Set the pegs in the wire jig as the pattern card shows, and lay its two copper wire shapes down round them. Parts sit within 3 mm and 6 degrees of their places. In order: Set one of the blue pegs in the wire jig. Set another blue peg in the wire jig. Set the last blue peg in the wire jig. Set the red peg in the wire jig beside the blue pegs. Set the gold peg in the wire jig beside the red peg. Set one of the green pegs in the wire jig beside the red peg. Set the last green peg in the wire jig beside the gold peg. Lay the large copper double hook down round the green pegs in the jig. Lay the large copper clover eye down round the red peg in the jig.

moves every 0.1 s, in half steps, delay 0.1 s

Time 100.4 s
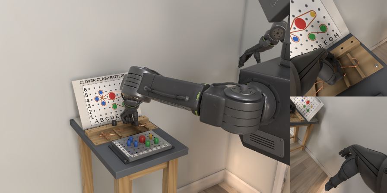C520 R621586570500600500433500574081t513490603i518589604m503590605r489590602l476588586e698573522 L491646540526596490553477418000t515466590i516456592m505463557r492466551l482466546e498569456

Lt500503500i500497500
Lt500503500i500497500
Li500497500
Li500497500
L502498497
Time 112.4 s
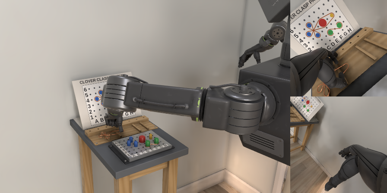C520 R621586570500600500433500574081t513490603i518589604m503590605r489590602l476588586e698573522 L474644527514599505543498410017t514482590i514440592m506464562r491466555l482467550e486569436

hold
hold
L502504497
L504510498501500503500
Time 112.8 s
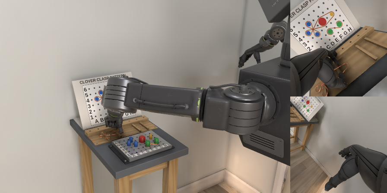C520 R621586570500600500433500574081t513490603i518589604m503590605r489590602l476588586e698573522 L474645527513599506543499410017t514482590i514440592m506464562r491466555l482467550e486570436

L504514498
L503512499
hold
hold
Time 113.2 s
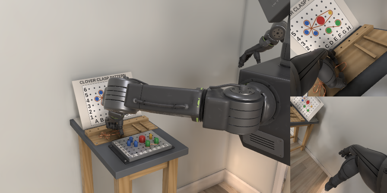C520 R621586570500600500433500574081t513490603i518589604m503590605r489590602l476588586e698573522 L475647528512599506543500410017t514482590i514440592m506464562r491466555l482467550e487571436

hold
Lt500495500i501505500
hold
Li501505500
Lt500498500i500505500
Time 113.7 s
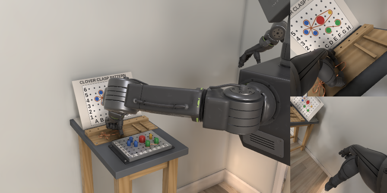C520 R621586570500600500433500574081t513490603i518589604m503590605r489590602l476588586e698573522 L475647528512599506543500410011t514478590i515444592m506464562r491466555l482467550e487571436

Lt500503500i500501500
Lt500499499i501504498
Lt500498499m500500498r500500498l500500498
Lt500496499i500504498
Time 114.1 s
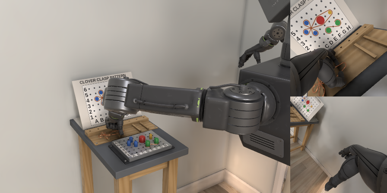C520 R621586570500600500433500574081t513490603i518589604m503590605r489590602l476588586e698573522 L475647528512599506543500410010t514478590i515447591m506464562r491466555l482467550e487571436

Lt500496499i500504499m500500498r500500498l500500498
Lm500500498r500499498
hold
L499496497i501505498l500500499
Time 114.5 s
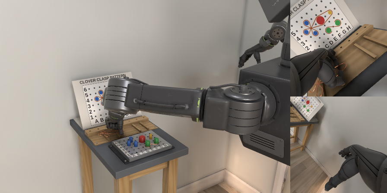C520 R621586570500600500433500574081t513490603i518589604m503590605r489590602l476588586e698573522 L475647528512599506543500410008t515477590i515447591m506464559r491466552l482467547e487571436

L499490497t500496499i501506498m500500499r500500499
L501484498t500496498
L501480498t500497498i501505498m500499499r500500499l500499499
L501476498
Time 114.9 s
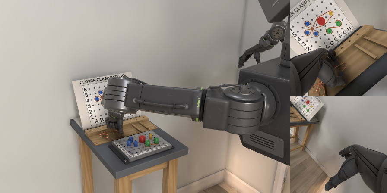C520 R621586570500600500433500574081t513490603i518589604m503590605r489590602l476588586e698573522 L475645528512599506543500410008t515477591i515447592m506464558r491465551l482467547e487570436

L499480497
Lm500500499r500500499
L502494497l501500499
Lm500500499
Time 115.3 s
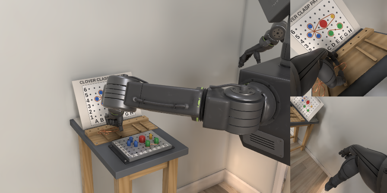C520 R621586570500600500433500574081t513490603i518589604m503590605r489590602l476588586e698573522 L475643528512599506543500410009t515476591i515447592m506463557r491465550l482466546e486569435

Lm500500499
hold
hold
L502488497
L507478492
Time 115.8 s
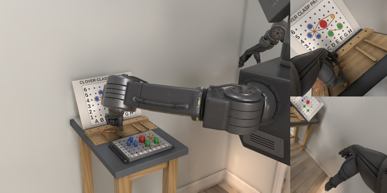C520 R621586570500600500433500574081t513490603i518589604m503590605r489590602l476588586e698573522 L475642528512599506543500410009t515476591i515447592m506463556r492465550l482466545e486569435

L521468484
L537466473
L557474457500498500500e490466466
L572484447
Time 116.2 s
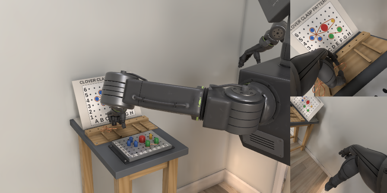C520 R621586570500600500433500574081t513490603i518589604m503590605r489590602l476588586e698573522 L479638525512599506544500410009t515476591i515447592m506463556r492465550l482466545e485566433

L585494441501498498500
L587498437m500500501
L584500440499498497500r500500501l500500501
L575500446e494504471
